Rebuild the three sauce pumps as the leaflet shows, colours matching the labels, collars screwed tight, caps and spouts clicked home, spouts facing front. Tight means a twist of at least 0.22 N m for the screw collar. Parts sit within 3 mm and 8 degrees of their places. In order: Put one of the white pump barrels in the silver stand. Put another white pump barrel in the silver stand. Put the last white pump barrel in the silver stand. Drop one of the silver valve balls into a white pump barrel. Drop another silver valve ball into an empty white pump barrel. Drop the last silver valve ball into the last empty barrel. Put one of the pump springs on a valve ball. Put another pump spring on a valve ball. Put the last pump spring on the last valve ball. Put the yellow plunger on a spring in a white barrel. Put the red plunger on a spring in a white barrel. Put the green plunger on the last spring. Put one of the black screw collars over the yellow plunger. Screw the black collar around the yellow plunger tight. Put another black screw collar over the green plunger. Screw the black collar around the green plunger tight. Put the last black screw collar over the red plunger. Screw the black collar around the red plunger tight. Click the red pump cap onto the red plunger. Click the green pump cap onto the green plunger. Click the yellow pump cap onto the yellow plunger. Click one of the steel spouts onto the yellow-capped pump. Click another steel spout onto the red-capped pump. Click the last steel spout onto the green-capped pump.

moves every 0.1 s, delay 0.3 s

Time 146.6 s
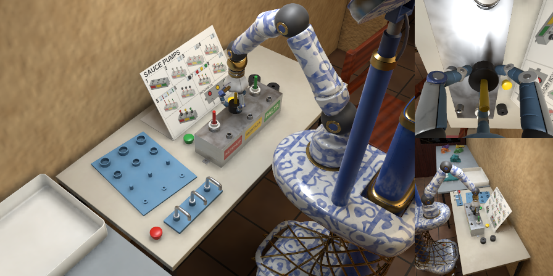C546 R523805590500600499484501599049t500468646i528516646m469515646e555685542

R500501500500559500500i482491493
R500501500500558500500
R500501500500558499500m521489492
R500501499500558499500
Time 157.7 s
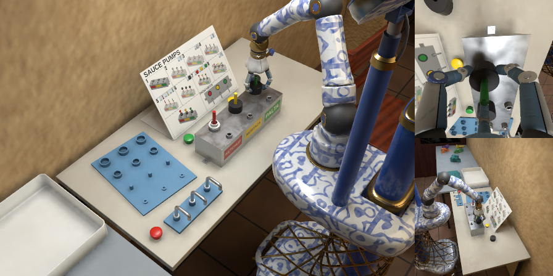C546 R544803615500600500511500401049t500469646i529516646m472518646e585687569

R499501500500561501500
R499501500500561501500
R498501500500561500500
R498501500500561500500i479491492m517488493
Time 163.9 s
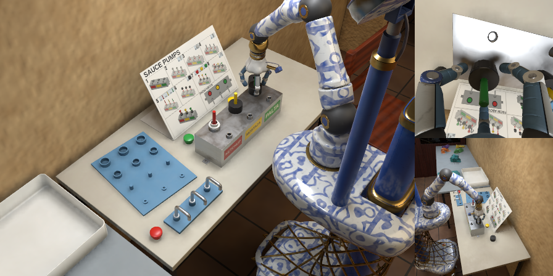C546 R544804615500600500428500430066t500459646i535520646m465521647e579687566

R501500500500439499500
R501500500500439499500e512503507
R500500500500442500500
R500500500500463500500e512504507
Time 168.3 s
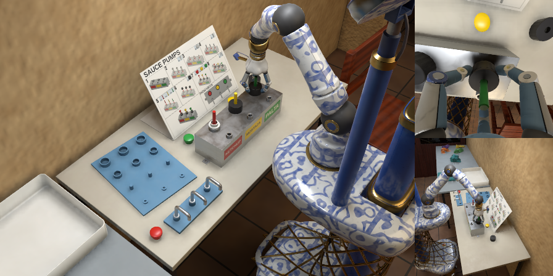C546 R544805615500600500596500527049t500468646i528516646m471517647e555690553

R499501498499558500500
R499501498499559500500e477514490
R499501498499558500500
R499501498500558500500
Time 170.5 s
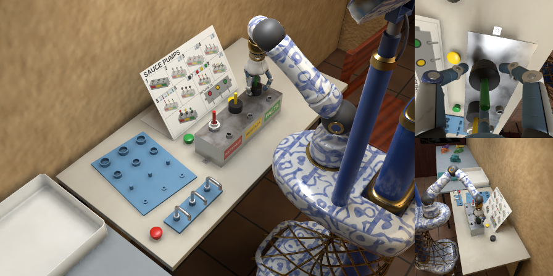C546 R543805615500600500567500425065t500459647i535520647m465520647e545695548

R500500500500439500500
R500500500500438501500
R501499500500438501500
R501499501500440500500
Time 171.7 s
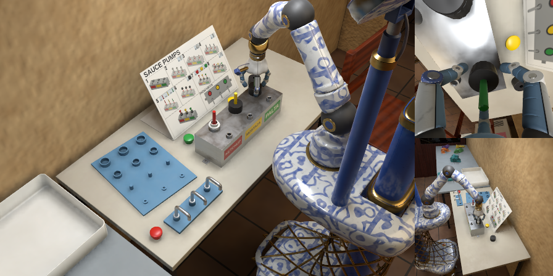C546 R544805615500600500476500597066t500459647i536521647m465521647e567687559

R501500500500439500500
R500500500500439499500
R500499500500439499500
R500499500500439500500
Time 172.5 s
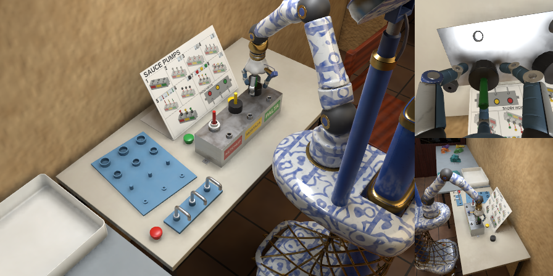C546 R544805615500600500410500457066t500459647i536521647m465521647e579687566

R500500500500439500500
R500500500500439500500
R500500500500439499500
R500500500500443500500
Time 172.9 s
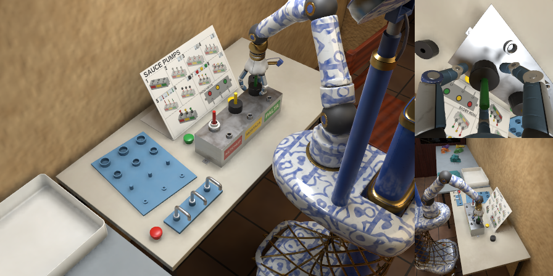C546 R544805615500600500476500403066t500459647i536521647m465521647e586688570

R501500501500464500500
R501500500500486500500
hold
hold
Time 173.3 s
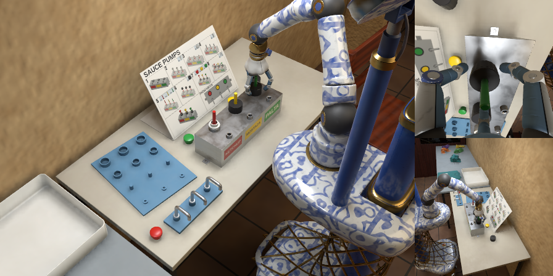C546 R544805615500600500555500416066t500459647i536521647m465521647e591690574

Rt500503500i498499500m503498500
R500500500500502500500t500505500i496498500m505497500
Rt500506500
R500499500500502500500t500506500i496497500m505497500
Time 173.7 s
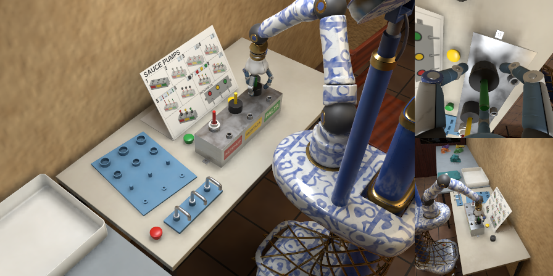C546 R544805615500600500559500420065t500460647i535520647m465520647e591690574

R500499500500502500500t500506500i496497500m505497500
R500500500500502500500t500506500i496497500m501499500
R500500500500503500500t500501499i495498500
R500500500500505500500t500504499i495498499m506496498
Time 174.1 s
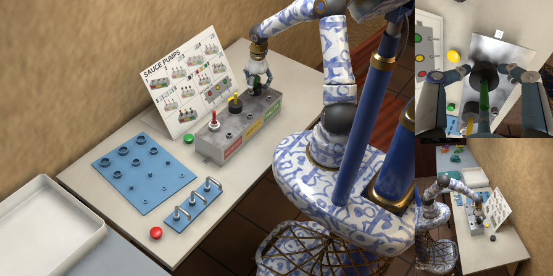C546 R544805615500600500557500418054t500466647i531517647m470518647e591690573

R500500500500509500500t500510497i488494496m514491495
R500500500500516500500t500517494i482490492m521487491
R500500500500528501500t500517494i480489492m521487491
R500500500500540501500i481489492
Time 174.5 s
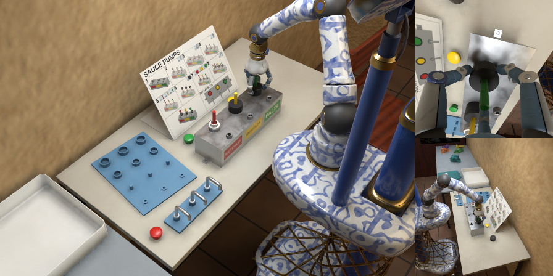C546 R544805615500600500551500414051t500468647i529517647m471518647e591690573

R500500500500550500500
R500500500500556500500
R499500500500557501500
R499500500500558501500
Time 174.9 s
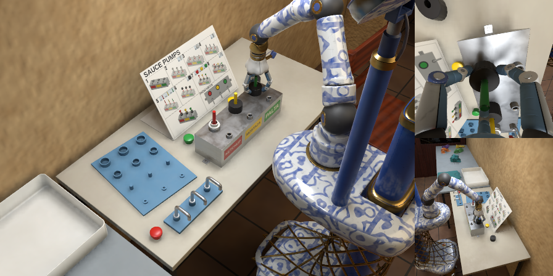C546 R544805615500600500499500400049t500469646i529517646m472517647e587689571

R499500500500558500500
R499500500500559500500
R499500500500558501500
R499500500500558501500
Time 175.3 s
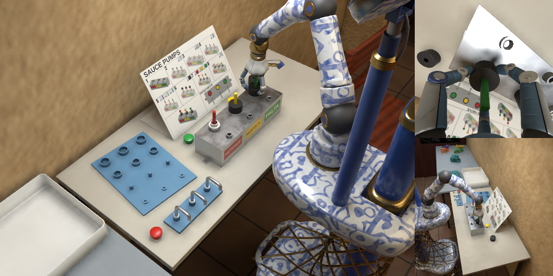C546 R544805615500600500425500433049t500468646i529516646m472517646e581687567

R499500500500558500500i480490492m518487492
R499500500500559500500e482500490
R499500500500558501500
R499500500500558501500
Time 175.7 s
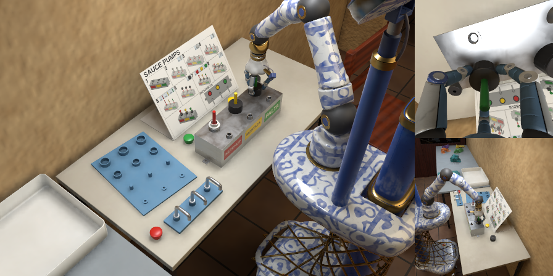C546 R544805615500600500401500512049t500468647i529516646m472517646e575687564

R499500500500558500500
R499500500500559500500
R499500500500559500500
R499500500500558500500
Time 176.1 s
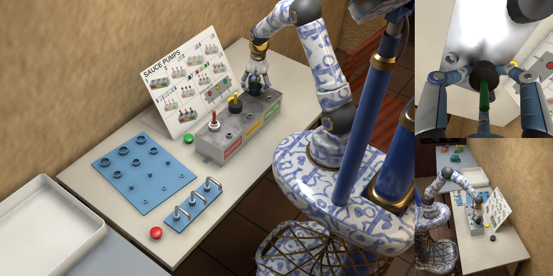C546 R544805615500600500443500582049t500468647i529516646m472516647e568687560

R499500500500558500500
R499500500501558500500
R499500500501558500500
R500501500500559500500
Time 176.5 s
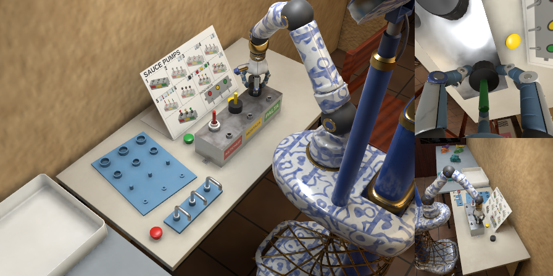C546 R544805615500600499523501597049t500468646i528517646m471516647e562688557

R500501500500558500500
R500501499500558500500
R500501499500559500500
R500501499500558500500
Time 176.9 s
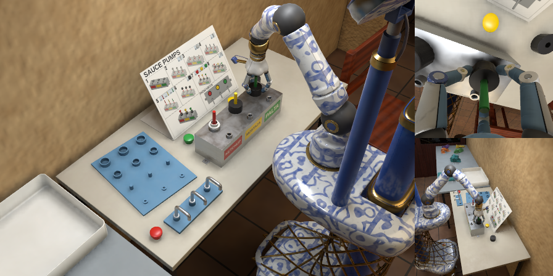C546 R544805615500600500588500547049t500468646i528517646m471517647e556690554

R500501499500559500500
R500501499499559500500
R500501499499558500500e479513491
R500501499499559500500i478493492m515483492
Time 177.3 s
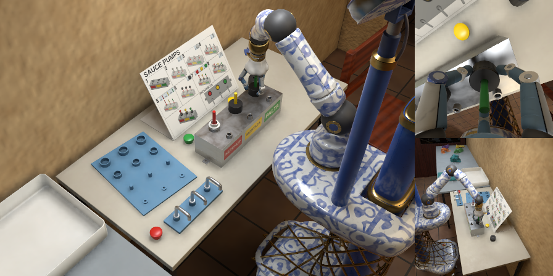C546 R544805615500600500594500465049t500468646i529516646m472517646e549693550

R500501499500559499500i476499493m512477493
R501501499500556499500i473505493m507473493
R500501498499537500500i473509494m507471492
R499500497499516500500i473515495m507469492
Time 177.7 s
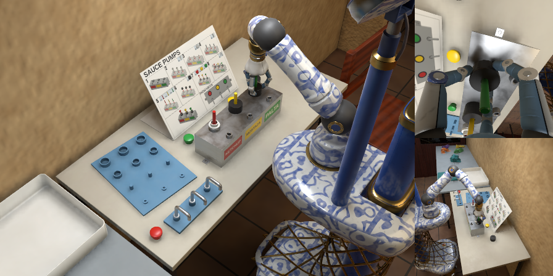C546 R544806615500600500538500407049t500469646i533505645m479525645e541699547

R499500498
hold
Rt500513496i482504496m508478494
Rt500505499i494501499m503494499
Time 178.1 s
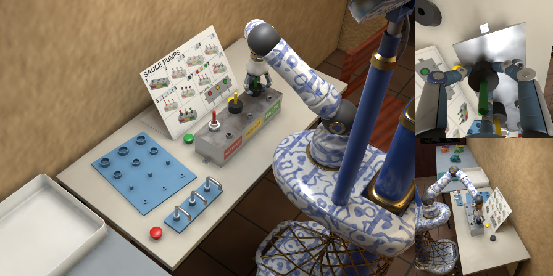C546 R544806615500600500508500400049t500467647i530508645m478525646e539701545

Rt500499500i501500500m499500500
Rt500499500m498500500
Rt500498500i500502500m497500500
R499500499t500498500i500502500m497500500
R500497499500498500500t500495499i502506500m493501500
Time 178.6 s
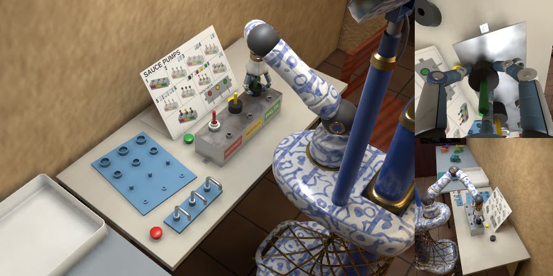C546 R544806615500600500506500400053t500465647i534508646m478526646e538701545

R500485499500489500500t500489499i508510500m487501500
R501471500500478500500t500488500i512513500m484500501
R501457500500468500500t500492500i507511500
R501451502500461500500i502507500m493499500
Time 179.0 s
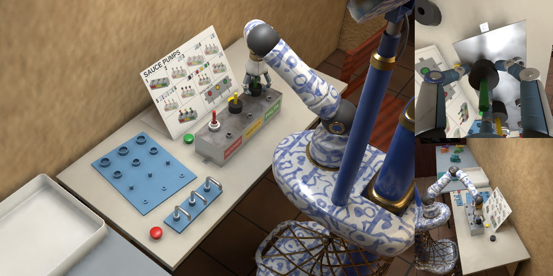C546 R543803615500600500512500401063t500459646i536513646m471526646e540699545

R501456508500456500500m497499500
R502467517500453500500i499501501m498499500
R503486527500451499500m499499500
R504502534500450499500
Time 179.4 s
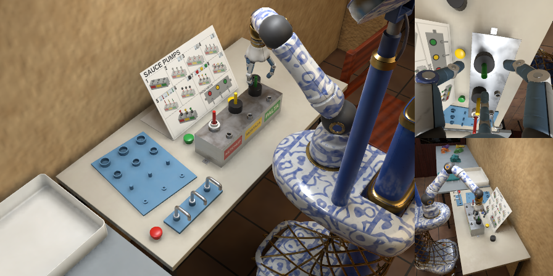C546 R544785616500600501561501421081t500452646i543524646m459525647e549689542

R504513536500451500500
R504518535500451501500
R504521533500450501500
R503524532501451500500
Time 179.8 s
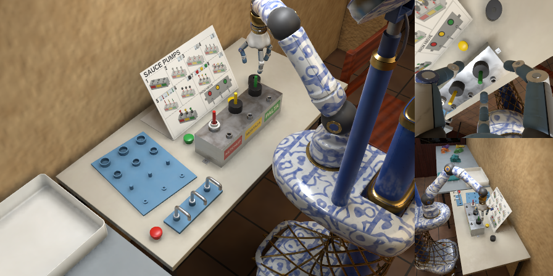C546 R545784629501600500598499480081t500452646i542524647m458524647e554691553

R503526531501450500500
R503527529501450501500
R503528527500450501500
R503529526501451500500
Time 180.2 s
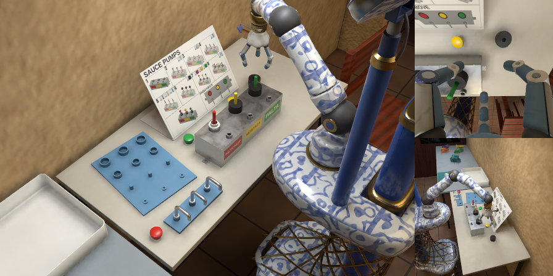C546 R546793642501600500587499550081t500452646i542524647m458524647e557700568

R502531525501451500500
R502532523501450501500
R503533519500451501500
R502532515501454500500
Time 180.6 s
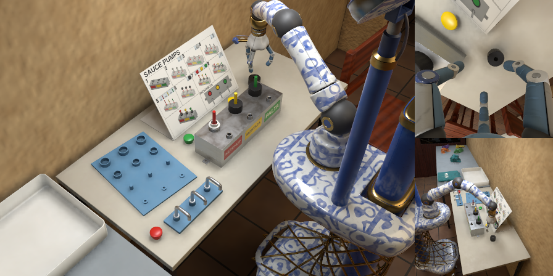C546 R547806653501600500533500594081t500452646i542524647m458524647e562710580

R501528510501468500500
R500523505501482500500
R500513502
hold
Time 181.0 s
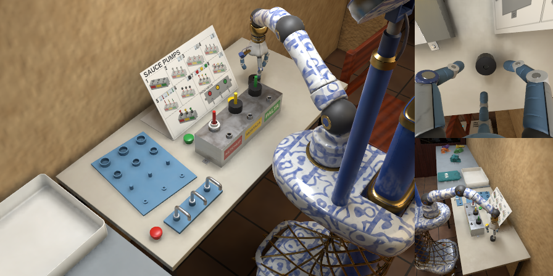C546 R548819660500600500472500596081t500452646i542524647m458524647e566721588

R500500500500500500500
hold
hold
hold
R500504500t500505500i496498500m504497500
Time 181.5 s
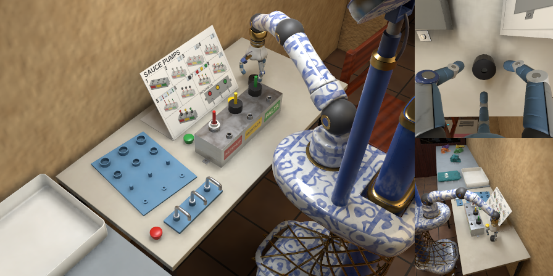C546 R548822660500600500466500594081t500452646i542524647m458524647e566724589

R499510500500500501500
R499516500t500505500i496498500m504497500
R500518500t500505500i495498500m504498500
R500516500t500505500i495498500m505498500
R500511500t500505500i495497500m505498500
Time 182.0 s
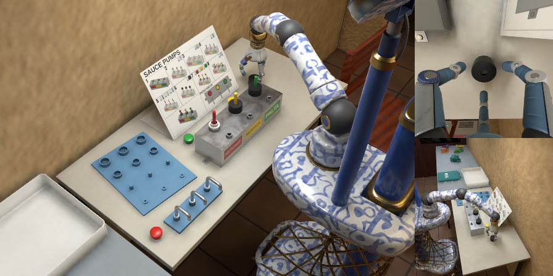C546 R547826660500600500466500594073t500456646i539522647m462522647e566726590

Rt500505500i495497500m505497500
Rt500505500i495497500m504497500
R500500500t500505500i495497500m504497500
Rt500505500i495497500m505497500
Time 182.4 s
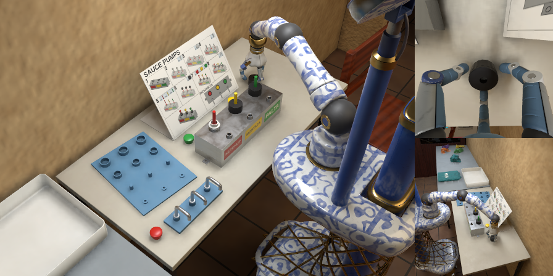C546 R548831660500600500466500594061t500462647i534520647m467520647e566729591

Rt500505500i495497500m505497500
Rt500501500i497498499m502499499
Rt500504499i493496498m506497498
Rt500508497i489494496m510494496
hold
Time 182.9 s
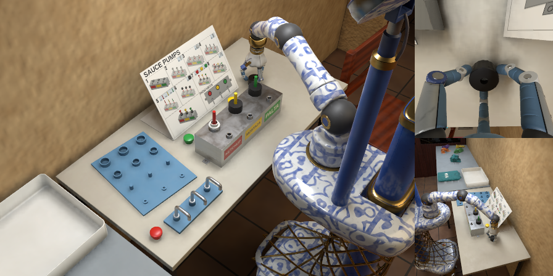C546 R548831660500600500466500594052t500467647i529517647m470517647e566729591

hold
R494489494500490500500
R487479488500477500500e494479489
R477471479500464500500
R470471472500455499500
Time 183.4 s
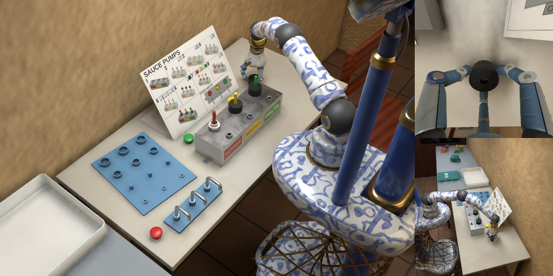C546 R547831660500600500465500594050t500467646i528517647m471517646e566728590

R467470468500450499500
R467471467500449500500
R469472466500449500500
R470472464500449499500
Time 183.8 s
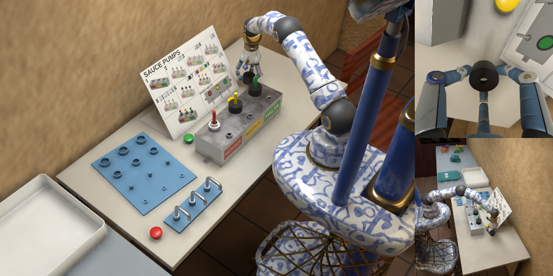C546 R537820651500600500421500562050t500467646i528517647m471517646e562714583

R471473463500450499500
R472473462500449499500
R474473461499450499500i491493496m510495497
R476474459499450499500
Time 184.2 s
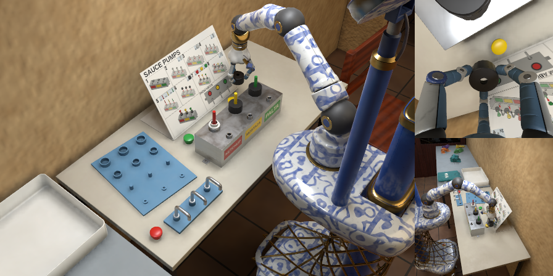C546 R525808636500600501400500492050t500467646i528517647m471517646e563702575

R478474457499449500500
R480475457500450500500
R482475455500450500500
R484476454500449499500
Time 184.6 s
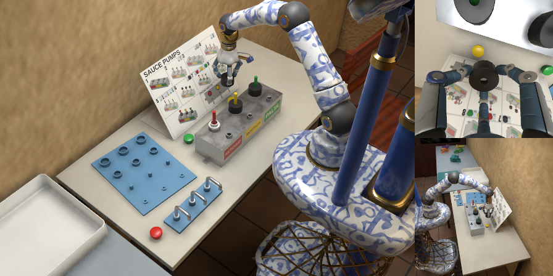C546 R514797619500600501431500428050t500467646i529516646m471517646e565693567

R486476453500449499500
R488477452499450499500
R490478451499450499500
R492480451499450499500
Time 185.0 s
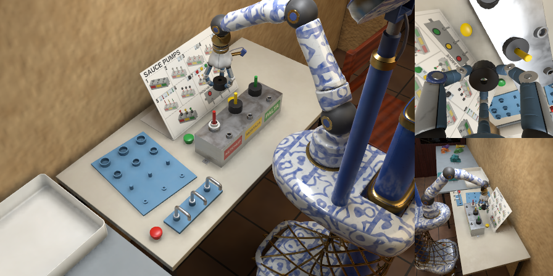C546 R507786600500600501498501400050t500467646i529516646m471517646e569686559

R493483451500450500500
R494487452500453500500
R496495462499467499500
R498503475499483499500
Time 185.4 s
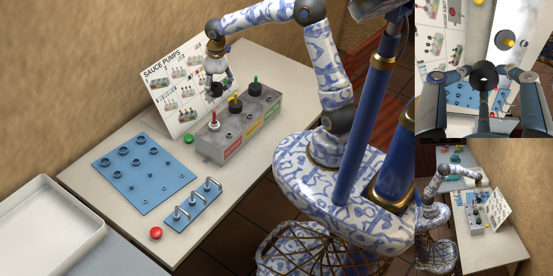C546 R503778580500600501565501424050t500467646i529516646m471517646e573680551

R499505488499493500500
Ri490495497m509494497
hold
R500500500
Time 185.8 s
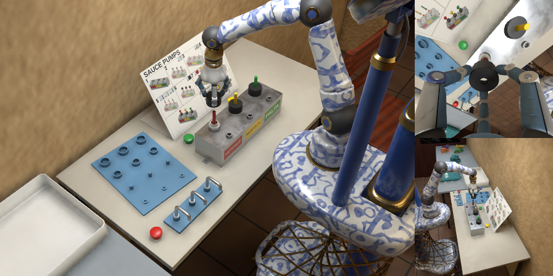C546 R502776565500600501590500457050t500467646i529516646m471517646e574678548

hold
hold
hold
R501512500
